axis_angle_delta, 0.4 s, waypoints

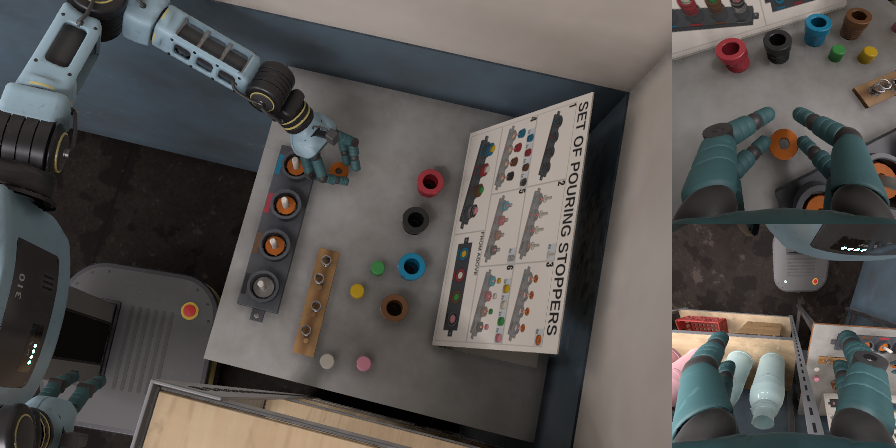R 234 -133 348, 0 0 -100, 0 100 0, 112, tips 19 -66 131, 19 66 131, -19 66 131, -19 -66 131. L 511 371 53, 62 -34 -71, -48 -88 0, 17, tips 19 16 130, 19 -17 130, -19 -23 131, -19 23 131. Base. Camera 573 -37 1295, -5 24 -97, 99 16 -1

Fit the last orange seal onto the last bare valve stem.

right position: 0.0 0.0 0.0; thumb: 0.0 0.0 0.0; index: 0.0 0.0 0.0; middle: 0.0 0.0 0.0; ring: 0.0 0.0 0.0
left position: -5.2 -11.8 4.3; rotation: -0.01 -0.01 -1.00 26.9; gripper: 1.7; thumb: 0.0 0.0 0.0; index: 0.0 0.0 0.0; middle: 0.0 0.5 -0.1; ring: 0.0 -0.5 -0.1
base: 0.0 0.0 0.0
